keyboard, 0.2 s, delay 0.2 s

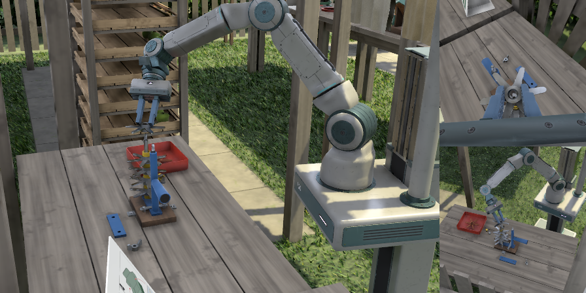R -205 523 1472, -12 71 -69, -99 0 17, 26. Camera 791, 0 38 93, 100 -1 0

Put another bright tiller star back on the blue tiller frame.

> f15 w1 x9
